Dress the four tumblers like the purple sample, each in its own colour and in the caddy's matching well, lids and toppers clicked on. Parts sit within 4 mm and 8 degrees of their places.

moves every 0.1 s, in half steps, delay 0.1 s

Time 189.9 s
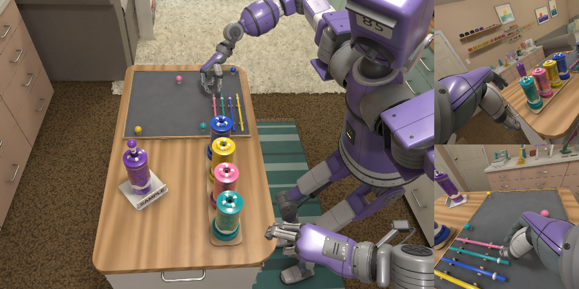C550 R503704485520575437402521494006t515532625i516562625m506544575r490540566e583635540 L542657319471591531588538472085t515504624i524403625m507403625r490460566e649619300

R500522500
hold
hold
Rt500500499
Rt500505499i500500501
Rt500506500i500498501
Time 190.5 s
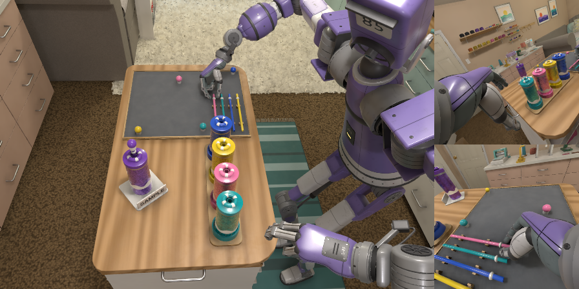C550 R503707486520575437402521494005t515533624i516561625m506544575r490540566e582636540 L542657319471591531588538472085t515504624i524403625m507403625r490460566e649619300

Ri500497501
Rt500504500i500495500
Rt499505500i500494500
Rt500502499i500498499
Rt501506498i501494498m500500498r500500498
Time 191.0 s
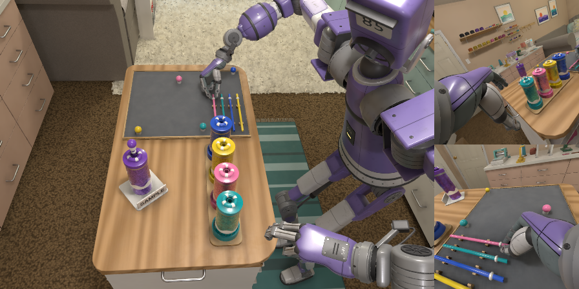C550 R503707485520575437402520494000t515538625i516557626m506544575r490540566e582636540 L542657319471591531588538472085t515504624i524403625m507403625r490460566e649619300

Rt501508497i501493497m500500497r500500497
R500496500m500500497r500500497
R500478500t500505499i501495499m500500497r500500497
R500456500m500500497r500500497
R499428490501496503500m500500497r500501498
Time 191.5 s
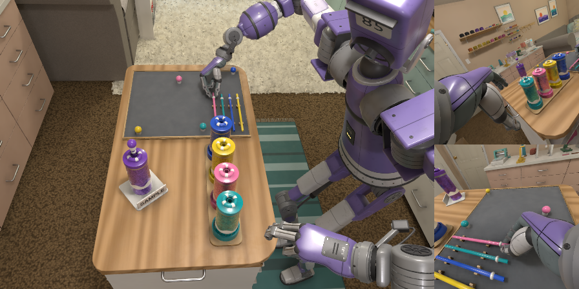C550 R503703486520575437402521494000t515538625i516557626m506544570r490540562e584635540 L542657319471591531588537472085t515504624i524403625m507403625r490460566e649619300

R498408482500492507500t500505498
R497392476502490511500
R496388473502488511500e513502502
R496388466503484514500i501494498r500500499e500504500
R495390458502482518500t501506498i501493497m500500499e487502498
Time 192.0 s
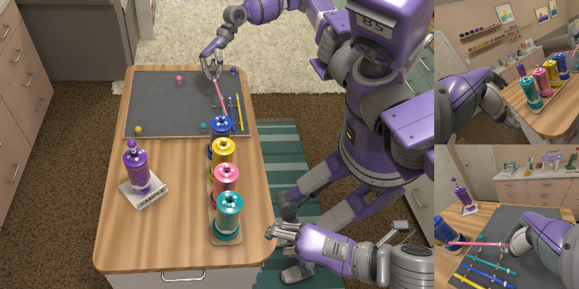C550 R503676479518578440402511485000t515538624i516557626m506544568r490541561e587634540 L542657319471591531588538472085t515504624i524403625m507403625r490460566e649619300

R495402446503478521500t501507498m500500498r500501498e477498499
R495410439503474524500t501508498i501493498m500500498e463498497
R496422437504472527500t501507498i501494498m500500498
R498436436505472528500t501506498
R499448434505472528500t500504499i500495498m500500501
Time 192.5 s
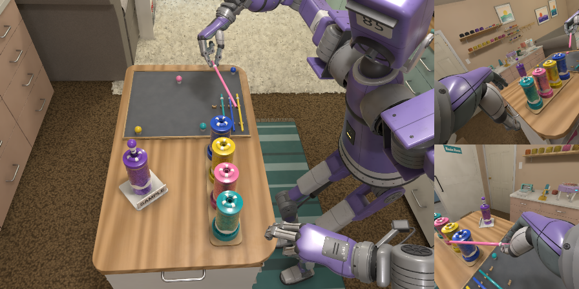C550 R502654464513584448407491463000t515539624i516557626m507544566r490542559e579633539 L542657319471591531588537472085t515504624i524403625m507403625r490460566e649619300

R499456434504472527500r500499501
R500462432503472528500
R502466436504472527500m500500501
R502466436505472528500
R504466437505472528500
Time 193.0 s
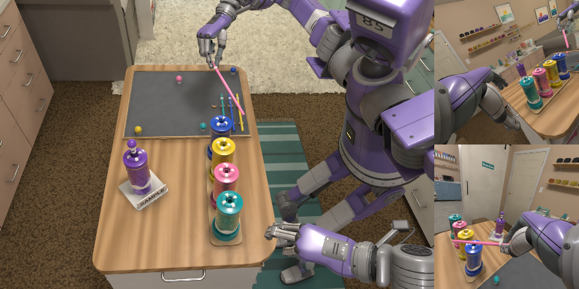C550 R502644447504589454425472440000t515538625i516557625m507544568r490541560e567631536 L542657319471591531588537472085t515504624i524403625m507403625r490460566e649619300

R504468437503472528500
R505466436503472528500
R506468437505472528500
R507468440505474528500
R507468440504474527500
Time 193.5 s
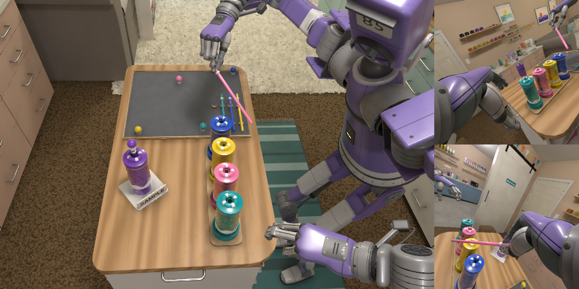C550 R503635431492590458451459423000t515538625i516557625m507544568r490541560e554627530 L542657319471591530588537472085t515504624i524403625m507403625r490460566e649619300

R507466440504472527500e452478470
R507468440505472528500e454478469
R509468441505472528500e454480464
R510468439504472527500e455482460
R509468443504474527500e460480459
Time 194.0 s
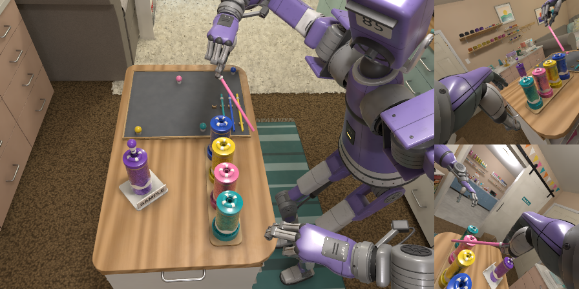C550 R504626415480588458484455412000t515538625i516557625m507544568r490541560e541622521 L542657319471591531588537472085t515504624i524403625m507403625r490460566e650619300

R509472443504474527500e461480457
R511474445505472528500e461484457
R509476443504472529500e460484452
R509480443504472529500e465486452
R510484446504472527500t502506498r500500501e468486452
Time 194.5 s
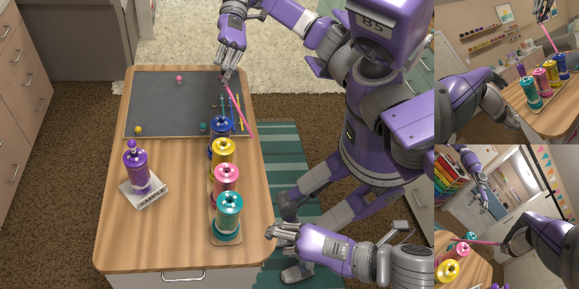C550 R506619400469584455517459411000t515538625i516557625m507544568r490541560e531617509 L542657318471591530588538472085t515504624i524403625m507403625r490460566e650619300

R510486446504472527500i501494499
R511486447505474528500t501507498i501493498m500500499r500501500
R510492449505474528500i501492498r500501498
R507494450505472528500t500506498m500500498
R507496450504472527500i501494498m500500499
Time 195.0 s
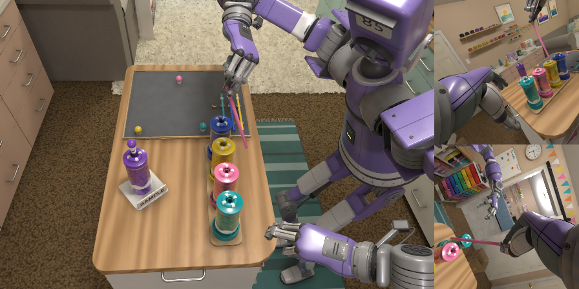C550 R509616386460577450548471417000t516539624i516557626m507544567r490542559e523615495 L542657319471591530588537472085t515504624i524403625m507403625r490460566e650619300

R507498450504472527500t500505498i501495498r500500501
R507500450505472528500t500506498i501494498m500500501e481492449
R507502454505474528500t500504499i501495499r500499501
R506502458505476525500
R504502469502482518500m500500501
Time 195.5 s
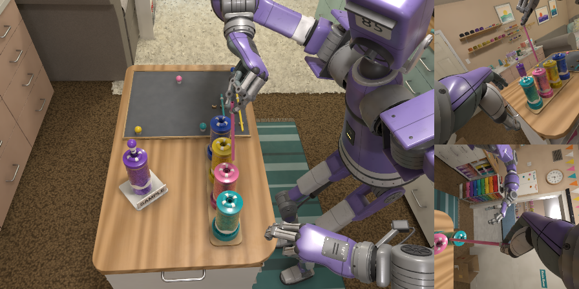C550 R510616373456569443572490431000t515538624i516557626m507544567r490541560e519614482 L542657318471591531588537472085t515504624i524403625m507403625r490460566e650619300

R503502478501488513500t500505499
hold
R501500498501498503500
R500500500
hold
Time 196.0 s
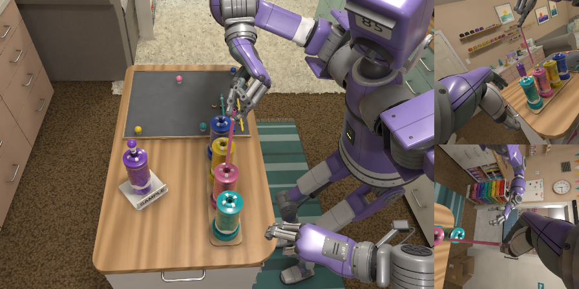C550 R511616370455567441576495436000t515538625i516557626m507544568r490541560e518614478 L542657319471591531588538472085t515504624i524403625m507403625r490460566e650619300

Rr500499500
hold
hold
Rr500499501
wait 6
R501524510
R502546518499500497500
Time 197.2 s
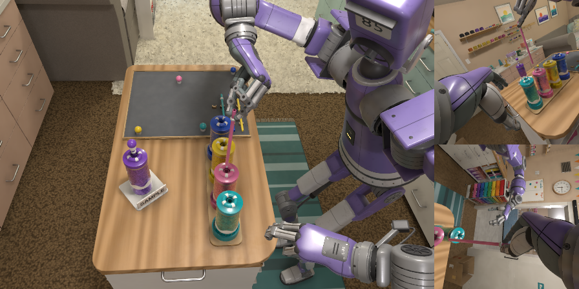C550 R511618371455567441576495435000t515538625i516557626m507544568r490539561e518615479 L542657318471591531588538472085t515504624i524403625m507403625r490460566e650619300

R501554520
R502544516498500499500e504520527
R503526509e504512519
Re502506508
R500502500
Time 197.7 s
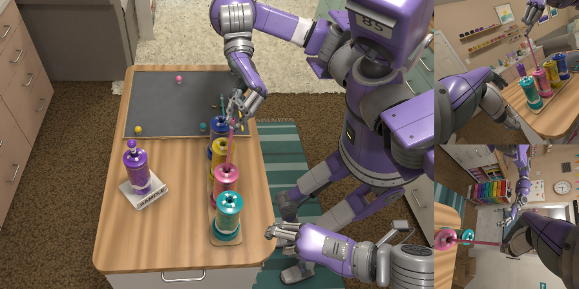C550 R511627374455567441576493435000t515538625i516557626m507544568r490539561e518621485 L542657319471591531588538472085t515504624i524403625m507403625r490460566e650619300

hold
hold
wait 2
R499502497
R499506497
R499510497
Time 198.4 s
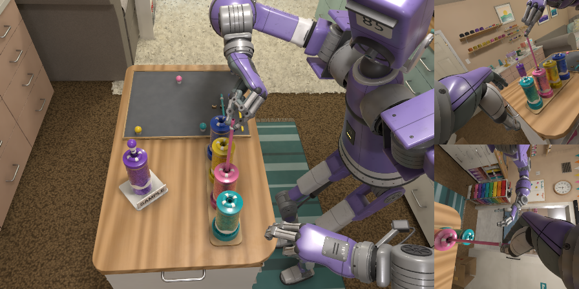C550 R511627374455567441576493435000t515538625i516557626m507544568r490539561e518621484 L542657319471591531588538472085t515504624i524403625m507403625r490460566e649619300

R500512500
R502518501
R502528501
R499550502
R497574501e501532513
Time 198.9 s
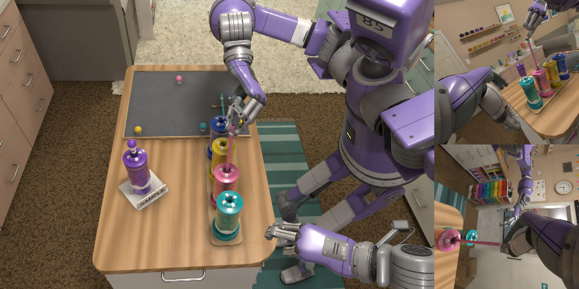C550 R511634374455567441576493435000t515538625i516557626m507544568r490539561e518625486 L542657319471591531588538472085t515504624i524403625m507403625r490460566e649619300

R499594502e502542516
R502606501e503550517
R501602503e504552512
R500584500e504542508
R500564500e503532507
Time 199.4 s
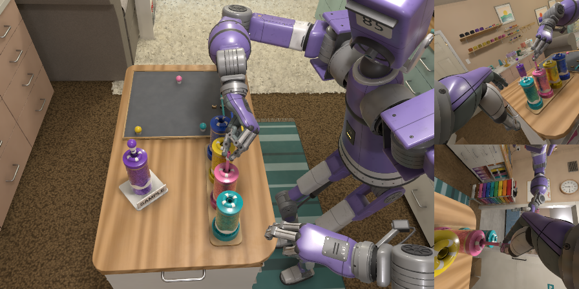C550 R511660374456567441576493435000t515538625i516557626m507544568r490539561e519637489 L542657319471591531588537472085t515504624i524403625m507403625r490460566e649619300

R500536500e502518504
R502520501e501510503
Re501502503
hold
hold
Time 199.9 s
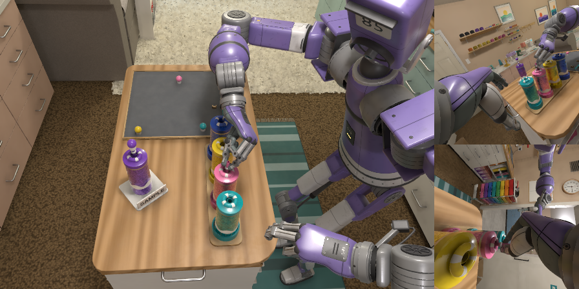C550 R511664374455567441576493435000t515538625i516557626m507544568r490539561e519639490 L542657319471591531588538472085t515504624i524403625m507403625r490460566e650619300

Rt500504499i500496499r500499500
Rt500501500i500499500
Rt500499500i500501500r500501500
Rt500499500r500501500
Rt500498500i500502500
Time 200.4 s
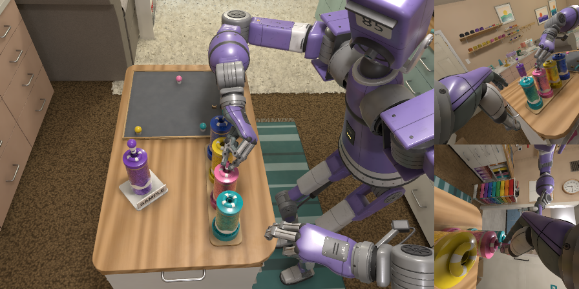C550 R511665374455567441576493435000t515537625i516559626m507544568r490540561e519639490 L542657319471591531588538472085t515504624i524403625m507403625r490460566e650619300

Rt500497500i500503500
Rt500494500i499505500m500500501r500500501
Ri499503499m500500502r500500503
Rt500497499i499501499r500500504
Rm500500502
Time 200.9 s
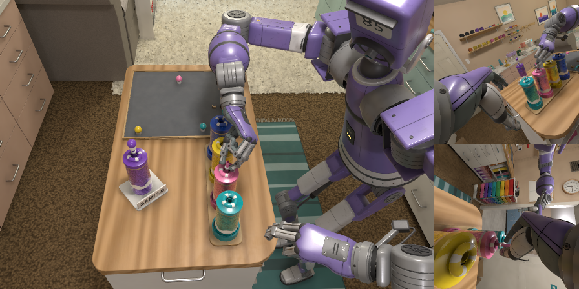C550 R511665374455567441576493435007t515531625i515562625m507544570r490540563e519639490 L542657319471591531588538472085t515504624i524403625m507403625r490460566e649619300

R500496500m500500502r500500502
R500470500m499500502
R498448503499502497500i500499500m499500502
R494454516498510489500t500501500m500500502
R492474530498518482500
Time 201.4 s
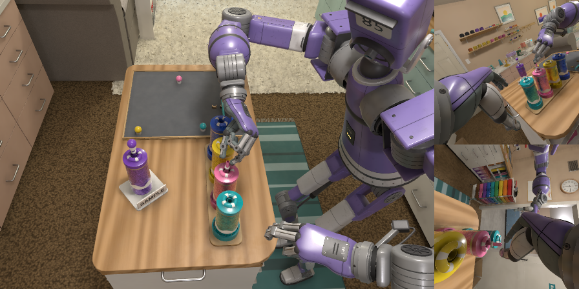C550 R511656376456569442572489432007t515532624i515562625m506544573r490540565e519636491 L542657318471591531588538472085t515504624i524403625m507403625r490460566e650619300

R489488541497522476500m500500502r500501501
R488496547496526473500e524494547
R486500549495528472500e527494552
R486498549496528473500
R488502547496526473500
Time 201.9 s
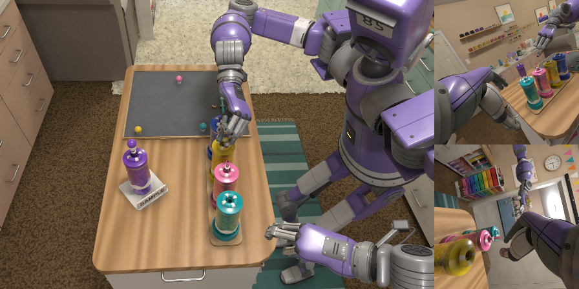C550 R507655389461577450549472418006t515532624i515562625m506544574r490541566e525635503 L542657319471591531588538472085t515504624i524403625m507403625r490460566e649619300

R486502549496526473500
R488506550496528471500
R489506553496528471500
R489508553496528473500
R488510550496526473500
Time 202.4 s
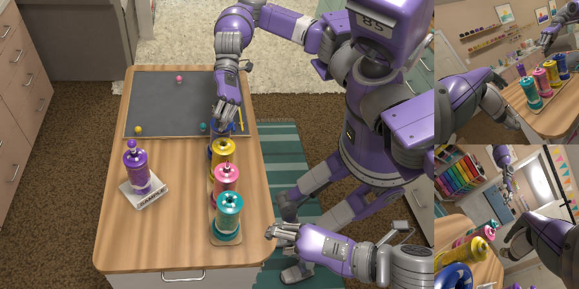C550 R505657401468583455522460411006t515532624i515562625m506544574r490541566e534635514 L542657319471591531588538472085t515504624i524403625m507403625r490460566e649619300

R490512551496526473500
R489512555496528471500
R489514555497528472500
R492516555496526473500
R493518553496526473500
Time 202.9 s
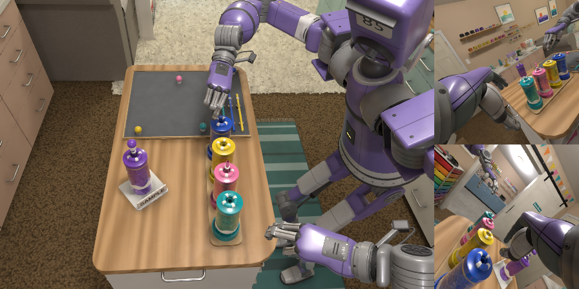C550 R502661417481589458485455412006t515532624i515562625m506544574r490541566e544636524 L542657319471591531588538472085t515504624i524403625m507403625r490460566e650619300

R492520555496528473500
R494522556497528472500
R494522559497528472500
R495524557496526473500
R498526557496526473500
